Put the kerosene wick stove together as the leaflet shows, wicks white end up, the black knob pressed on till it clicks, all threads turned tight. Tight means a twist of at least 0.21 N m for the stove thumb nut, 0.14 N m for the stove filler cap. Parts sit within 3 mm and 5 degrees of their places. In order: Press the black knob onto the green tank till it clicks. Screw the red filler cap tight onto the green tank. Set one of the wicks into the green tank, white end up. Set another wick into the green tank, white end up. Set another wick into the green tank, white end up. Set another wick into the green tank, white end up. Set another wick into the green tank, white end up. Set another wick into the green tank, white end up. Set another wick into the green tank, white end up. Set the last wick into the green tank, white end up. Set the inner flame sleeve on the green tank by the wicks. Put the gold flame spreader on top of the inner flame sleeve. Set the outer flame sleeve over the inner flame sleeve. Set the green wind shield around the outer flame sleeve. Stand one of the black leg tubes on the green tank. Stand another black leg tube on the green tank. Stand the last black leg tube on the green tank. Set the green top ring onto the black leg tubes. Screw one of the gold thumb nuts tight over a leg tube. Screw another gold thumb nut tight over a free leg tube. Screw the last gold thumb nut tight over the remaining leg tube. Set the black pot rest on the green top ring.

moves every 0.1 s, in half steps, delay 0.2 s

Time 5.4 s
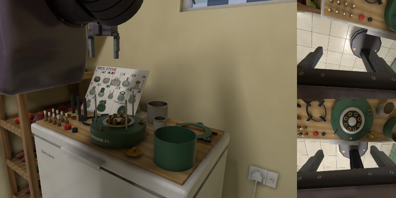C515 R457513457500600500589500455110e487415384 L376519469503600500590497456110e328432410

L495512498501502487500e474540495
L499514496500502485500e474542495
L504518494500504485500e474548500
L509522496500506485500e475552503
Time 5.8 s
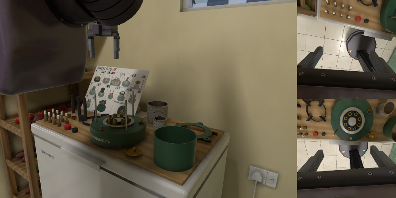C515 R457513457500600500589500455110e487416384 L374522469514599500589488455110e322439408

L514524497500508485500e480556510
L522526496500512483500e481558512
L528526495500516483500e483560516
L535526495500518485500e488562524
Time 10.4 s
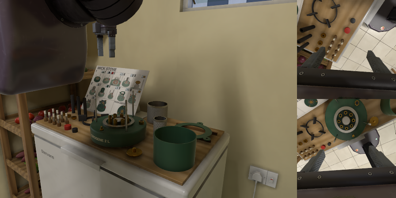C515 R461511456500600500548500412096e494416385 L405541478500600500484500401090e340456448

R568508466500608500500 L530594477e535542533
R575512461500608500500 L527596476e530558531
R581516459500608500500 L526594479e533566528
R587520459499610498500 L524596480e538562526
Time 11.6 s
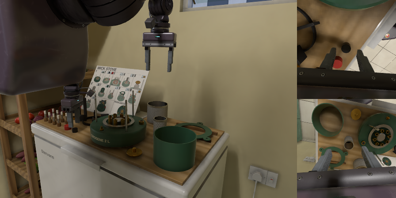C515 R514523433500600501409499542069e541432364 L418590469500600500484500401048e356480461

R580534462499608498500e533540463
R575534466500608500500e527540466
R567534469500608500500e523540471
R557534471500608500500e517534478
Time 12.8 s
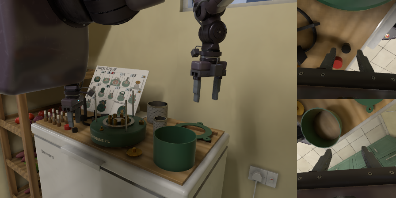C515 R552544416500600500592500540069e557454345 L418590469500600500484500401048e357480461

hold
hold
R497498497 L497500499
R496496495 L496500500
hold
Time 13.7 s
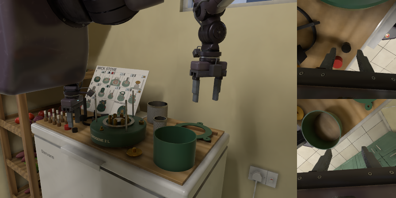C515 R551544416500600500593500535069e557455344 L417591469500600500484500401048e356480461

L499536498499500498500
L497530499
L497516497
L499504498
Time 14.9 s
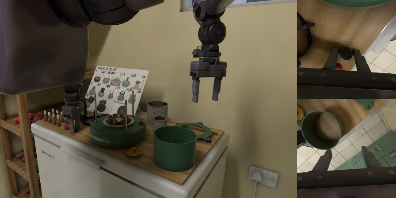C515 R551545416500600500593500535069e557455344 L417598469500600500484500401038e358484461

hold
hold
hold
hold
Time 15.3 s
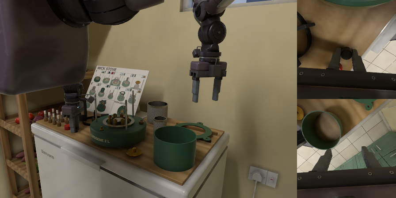C515 R551545416500600500593500536069e557455344 L417598469500600500484500401025e358484461

L499498498
L499492498
L499472496
L500452494
L506430483500496500500e490470497
L513414469500494500500e493464499
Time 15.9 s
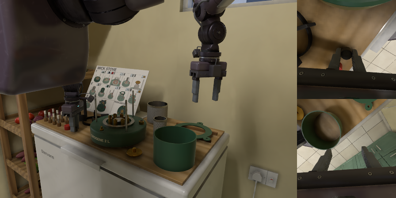C515 R551545416500600500593500536069e557455344 L417596469500600500484500401024e357482461

Re499498507 L523416454501492502500e505468502
L532428440501490502500e523478508
L547440434500490500500e543478515
L558452434500488500500
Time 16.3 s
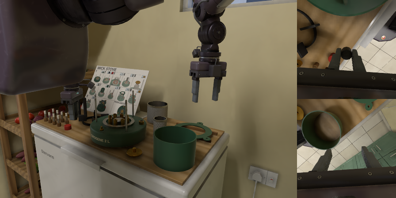C515 R551545416500600500593500535069e557455344 L421579463500600500488500401024e355475460

L568466438498486501500
L578480443498484501500e597494522
R499498498 L588494456500484500500e612482516
L588506467500486500500e613488507
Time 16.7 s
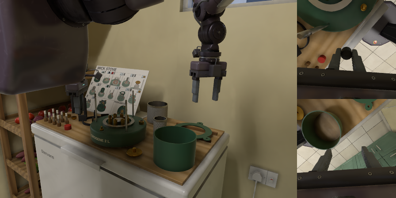C515 R551545416500600500593500536069e557454345 L433568449500600500498500400024e367472464

L575524479499488498500
L556538489499492498500
L528542495501496497500
L506538500
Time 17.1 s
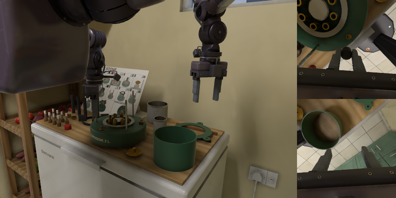C515 R551544416500600500593500536069e557454345 L450569442499600500507500400024e390471466

L497522499
L496506500500500500500
hold
hold
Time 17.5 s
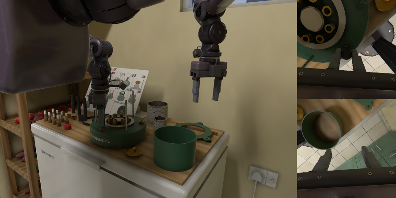C515 R551545416500600500593500535069e557454345 L456577441500600500510500401024e395476466

hold
L497500499
L496502500
L495504498
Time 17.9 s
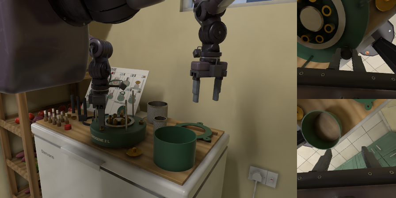C515 R551545416500600500593500535069e557454345 L456578441500600500510500401024e395476466

L495504498
L497506499
L497510499
L497510499
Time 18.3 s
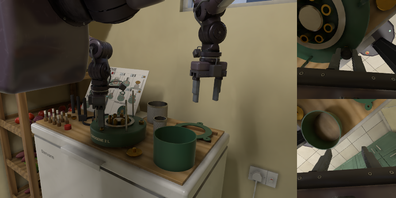C515 R551544416500600500593500535069e557454345 L456579441500600500510500401024e395477466

L497510499
L497510499
L497506499
L497502499
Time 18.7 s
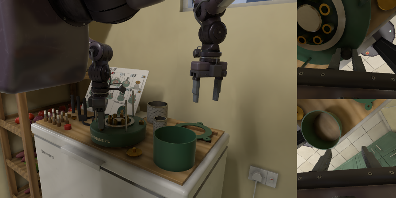C515 R551545416500600500593500536069e557454345 L456581441500600500510500401024e395478466

L497500499
hold
hold
hold
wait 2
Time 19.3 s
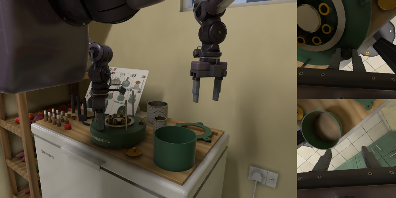C515 R551545416500600500593500536069e557454345 L456582441500600500510500401024e395479466

L497504499
L497508499
L497512499
L497516499
L497520499
L497520497
L497522497
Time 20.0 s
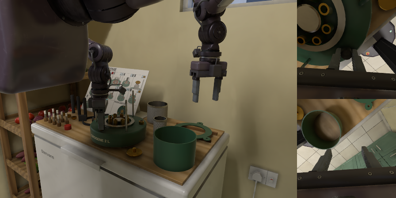C515 R551544415500600500593500536069e557454345 L456582441500600501510501401024e395479466

L497524497
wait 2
L497514497
L497508497
L497502497
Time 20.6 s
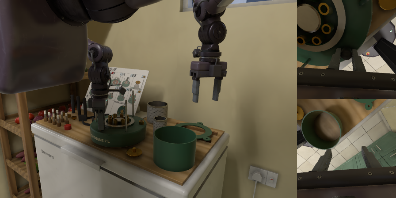C515 R551544415500600500593500536069e557454345 L456582441500600501510501401024e396479466

L497496497
hold
L497494497
hold
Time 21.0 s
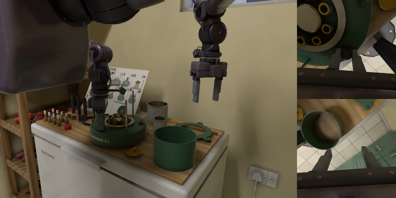C515 R551545416500600500593500535069e557454345 L456582441500600501510501401024e395479466

hold
L497498497
hold
hold
hold
L497498499500500500500
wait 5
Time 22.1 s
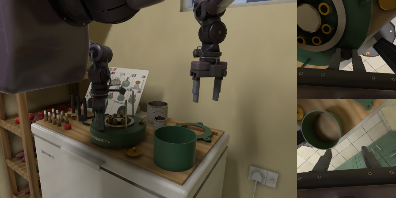C515 R551544416500600500593500536069e557454344 L456582441500600501510501401024e395479466

hold
hold
L497496499498500501520
L497494497
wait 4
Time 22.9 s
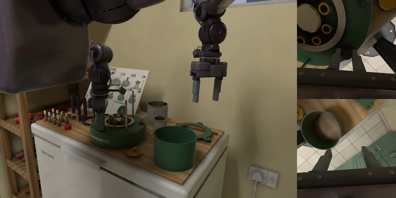C515 R551545416500600500593500536069e557454345 L456582441500600501510501401024e395479466

L497498499
L498494501
L498476501
L494460500
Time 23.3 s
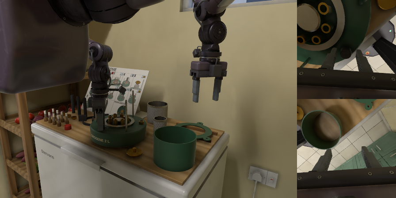C515 R551544416500600500593500535069e557454345 L456581441500600500510500401044e395479466

L483456500499498498500
L467458504
L441466513500498500500
L416478523e413480498
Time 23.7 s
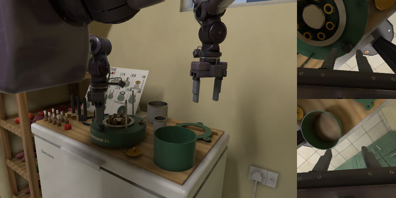C515 R551545416500600500593500536069e557454345 L455574441500600500511500401044e392475466

L407490531500496500500e402486492
L407496537e399490484
L411504546500496500500
L416512553500496500500
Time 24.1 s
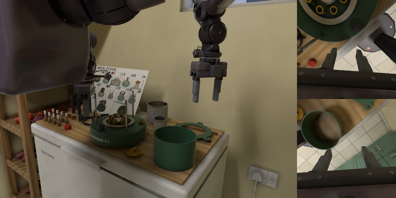C515 R551544416500600500593500536069e557454345 L439569446500600500513500401044e374471466

L422518559501496502500
L429524565501496502500
L434532567500496500500
L443540568500496500500
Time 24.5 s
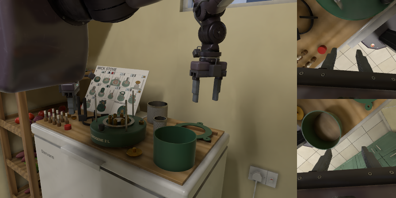C515 R551544416500600500593500535069e557454345 L420571458500600500516500401044e353472459

L453550562e494508496
L468558549500498500500
L483552528
L493540509
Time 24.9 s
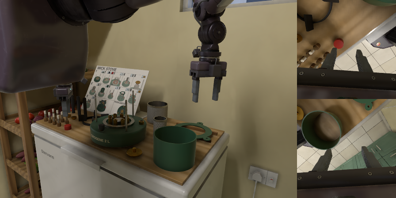C515 R551544416500600500593500535069e557454345 L408581472500600499518499402044e346474455

L497522499
hold
hold
hold
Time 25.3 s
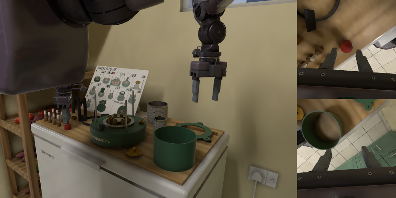C515 R551544416500600500593500536069e557454344 L405590477500600499519499402044e347478457

hold
hold
L502498499
hold
hold
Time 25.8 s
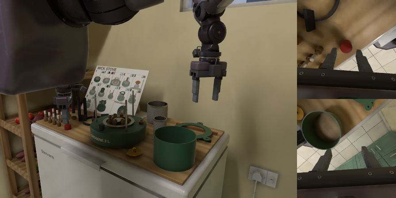C515 R551544416500600500593500536069e557454345 L405590476500600499519499402044e347478457

hold
L499516498503500501500
L502532499
L502536499e513526506
L500532500e507530501
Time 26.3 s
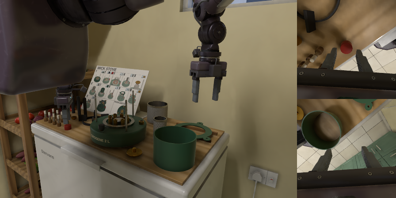C515 R551544416500600500593500536069e557454344 L406591477500600500519500402044e348478457

L499520496e507518501
L499504498e505504502
Le503496503
hold
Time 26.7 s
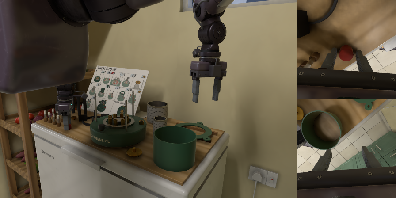C515 R551544416500600500593500535069e557454345 L406598476499600500519500402044e350483458

hold
L499498498500500500476
hold
hold
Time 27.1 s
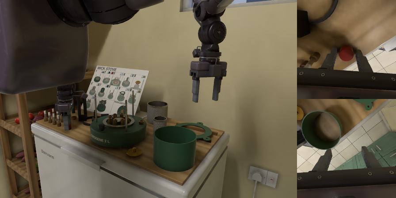C515 R551544416500600500593500535069e557454344 L406598477500600501519501402044e350483458

hold
hold
hold
hold
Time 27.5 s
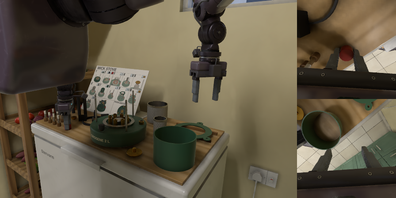C515 R551544416500600500593500536069e557454345 L406598477500600501519501402032e350483458

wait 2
L499492496
L499472496
L502450499
L512428502
L529414502
L553416505498498501500
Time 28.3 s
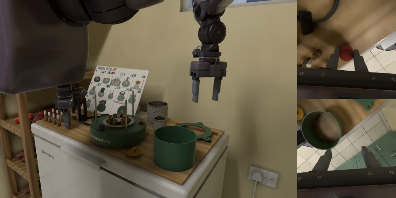C515 R551544416500600500593500536069e557454345 L406594477500600501519501402032e348480457

L575426505498496501500e559474528
L592442504500494500500e578478534
L600454501500494500500e586482532
L602464496500492500500e597488528
